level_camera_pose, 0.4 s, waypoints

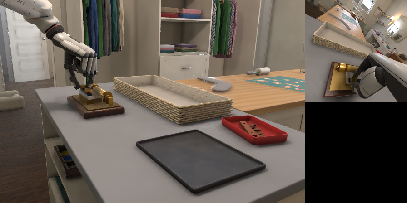R -258 201 970, 0 100 0, 100 0 5, 6, tips 17 47 175, 22 85 177, 10 64 89, -14 61 79, -31 59 72. Camera 287, 0 26 97, 100 -2 0
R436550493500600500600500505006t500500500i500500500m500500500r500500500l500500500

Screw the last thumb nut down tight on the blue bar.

R436550493501600499598499481000t513520494i502484495l501500501
